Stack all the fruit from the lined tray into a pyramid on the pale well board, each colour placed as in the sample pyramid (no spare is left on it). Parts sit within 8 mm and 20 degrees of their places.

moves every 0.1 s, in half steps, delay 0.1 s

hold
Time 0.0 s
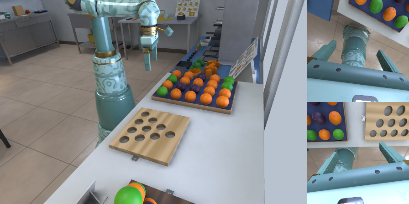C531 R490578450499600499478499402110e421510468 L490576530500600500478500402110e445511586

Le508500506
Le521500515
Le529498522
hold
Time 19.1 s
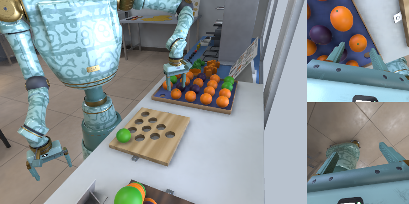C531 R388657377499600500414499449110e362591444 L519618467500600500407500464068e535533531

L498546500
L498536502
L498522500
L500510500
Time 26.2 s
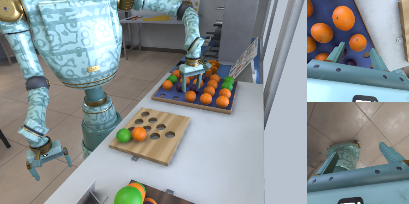C531 R388657377499600500414499449110e362591444 L536614459500600500409499459068e535536527

hold
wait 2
L498518500
L498540502
L498550502
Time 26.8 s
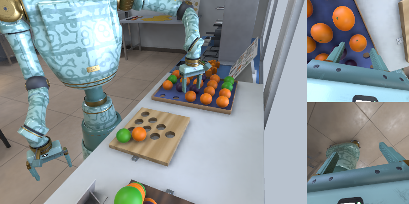C531 R388657377499600500414499449110e362591444 L536616458500600500409500459068e535536527

L498548502500502500500
L500536500
L498522500
L500508500
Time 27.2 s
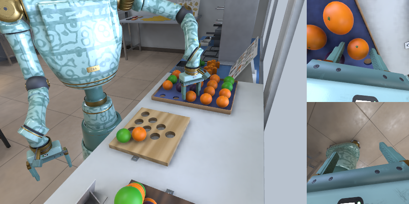C531 R388657377499600500414499449110e362591444 L536626459499600500409499460068e534541525

hold
hold
L500500500500500500483
hold
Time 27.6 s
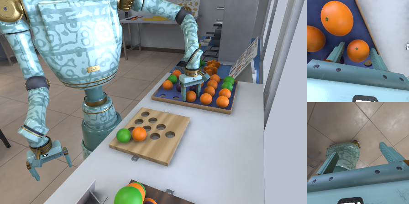C531 R388657377499600500414499449110e362591444 L536627459500600500409500460068e534542524

hold
L498498500
L498498500500500500497
hold
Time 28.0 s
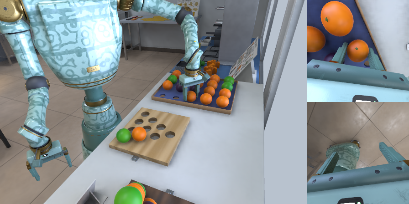C531 R388657377499600500414499449110e362591444 L536627459500600500409500460054e534542524

hold
L494482498
L486464491500502500500
L471452478500504498500
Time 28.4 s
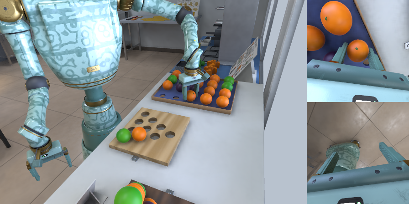C531 R388657377499600500414499449110e362591444 L535625458500600500408500460053e534541524

L452452465500506498500
L433456450500508500500
L421464441500508502500
L414474437500508500500
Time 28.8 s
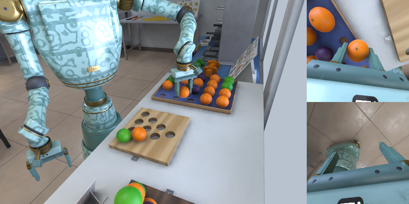C531 R388657377499600500414499449110e362591444 L524615450500600500407500464053e534541520

L412482435500508500500
L412488433500510500500
L412494433500510500500
L412498433500508500500
